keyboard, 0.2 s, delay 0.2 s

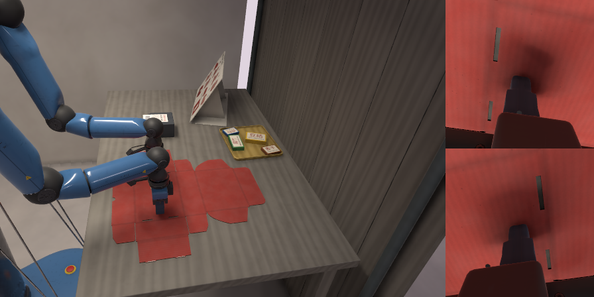R -154 828 823, 0 100 1, 24 1 -97, 0. L -201 828 1006, 0 100 1, 24 1 -97, 0. Base. Camera 843, 4 56 83, 100 -8 0

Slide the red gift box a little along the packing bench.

R> d14 r36 s15 L> d5 r37 w16
